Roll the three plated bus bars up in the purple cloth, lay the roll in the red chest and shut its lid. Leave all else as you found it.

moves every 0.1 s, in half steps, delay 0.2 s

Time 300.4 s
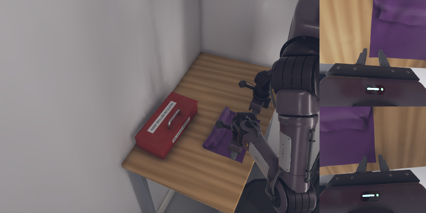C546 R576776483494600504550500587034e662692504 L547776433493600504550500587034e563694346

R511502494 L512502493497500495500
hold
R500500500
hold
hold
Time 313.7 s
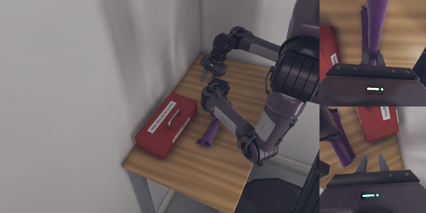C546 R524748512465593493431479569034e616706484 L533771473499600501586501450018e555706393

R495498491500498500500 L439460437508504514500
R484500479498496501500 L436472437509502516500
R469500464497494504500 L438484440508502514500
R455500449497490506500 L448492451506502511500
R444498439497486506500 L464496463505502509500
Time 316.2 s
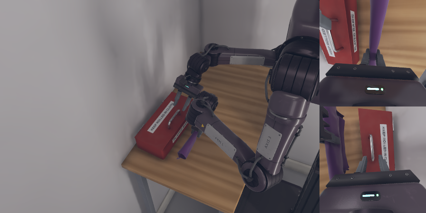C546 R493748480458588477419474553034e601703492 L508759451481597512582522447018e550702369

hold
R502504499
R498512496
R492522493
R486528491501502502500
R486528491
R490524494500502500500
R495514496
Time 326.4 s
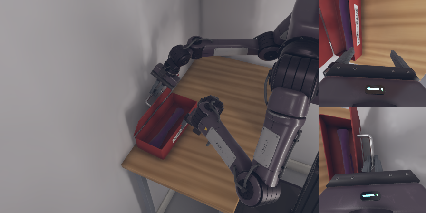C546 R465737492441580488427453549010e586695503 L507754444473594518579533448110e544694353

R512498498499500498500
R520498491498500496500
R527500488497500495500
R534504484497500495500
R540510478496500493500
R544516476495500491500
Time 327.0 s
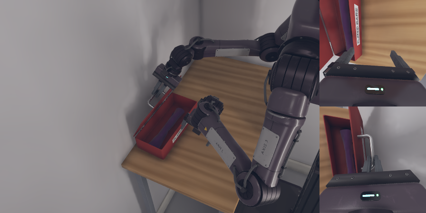C546 R468737490442581487426455549010e588696502 L507754444473595518579533448110e544694353

R544522476494500489500
R543528475493500490500
R540534476493500490500
R534536479493500492500
R533536482493500492500
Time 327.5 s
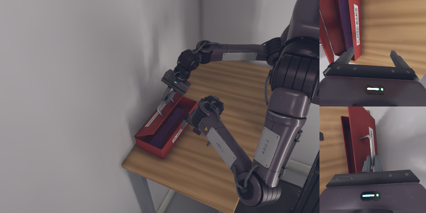C546 R479743483448584484423463551010e595700498 L507754444473594518579533448110e544694353

R526534486495502491500
R521530489496502493500
R514522492495500496500
R511516494
R507510496497502499500
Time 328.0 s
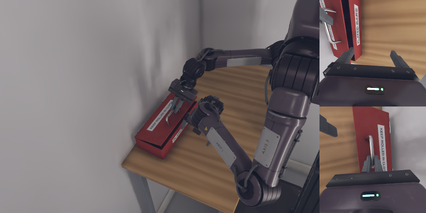C546 R487753479455587480420471553010e598702496 L507754444473594518579533448110e544694353

R505506497
hold
R504500498497500499500
R504500498
R502500499
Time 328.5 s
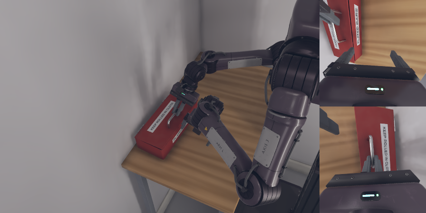C546 R488756478456587479420473553010e599702495 L507754444473594518579533448110e544694353

R502500499
R504500498
R504502498499502498500
hold
R502500499
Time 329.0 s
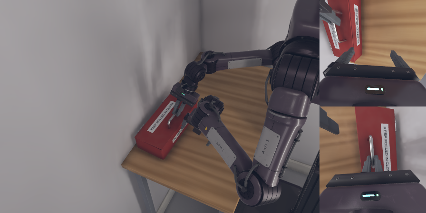C546 R488756478457587478419473553010e599702495 L507754445473594518579533448110e544694353

hold
hold
R502498499498500501522
hold
hold
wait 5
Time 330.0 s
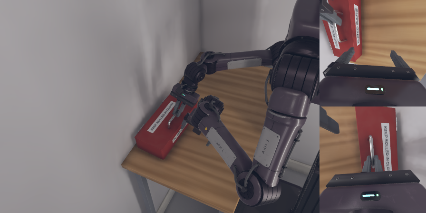C546 R488757477457588478419474553010e599702495 L507754444473594518579533448110e544694353

hold
hold
R505498502
R509492504
R513482507500502500540
R518466508500500500540
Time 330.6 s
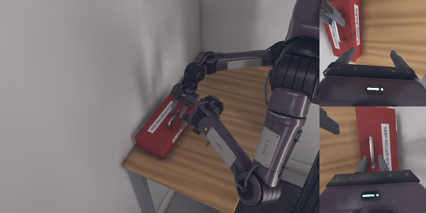C546 R488757477457588478419474553032e599702495 L507754444473594518579533448110e544694353

R527458513502500499540e513506482
R541464517504502498540
R554472521507502496540
R573478526511504492540
R590480533515504490533
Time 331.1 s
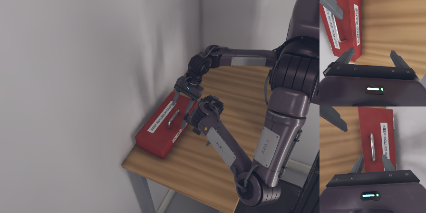C546 R494749480458588479420474554063e604704492 L507754444473595518579533448110e544694353

R601480536517504489500
R603480535518506488500
R597482532517506489500
R583486528513504491500
R559490521510504493500
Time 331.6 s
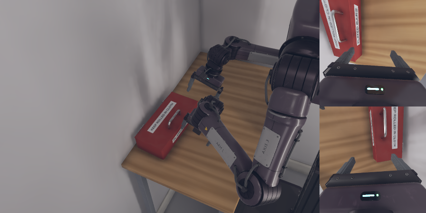C546 R519743488465594494420474554110e619707484 L507754444473595518579533448110e544694353

R537494514506502494500
R519498506503500496500
hold
hold
hold
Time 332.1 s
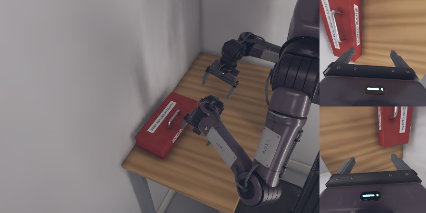C546 R533740493471596502420474554110e627706477 L507754444473594518579533448110e544694354

hold
hold
hold
R503498501
hold
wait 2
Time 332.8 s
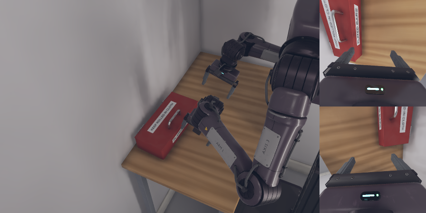C546 R533740493471596502420474554110e627706476 L507754444473594518579533448110e544694354

hold
hold
hold
hold
hold
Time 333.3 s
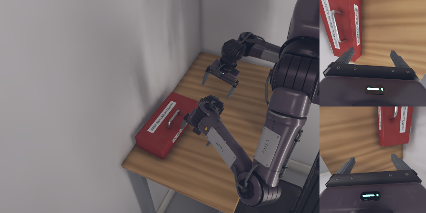C546 R533740493471596502420474554110e627706476 L507754444473594518579533448110e544694354

hold
hold
hold
hold
hold
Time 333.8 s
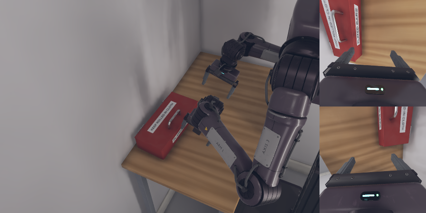C546 R533740493471596502420474554110e627706476 L507754444473594518579533448110e544694354

done
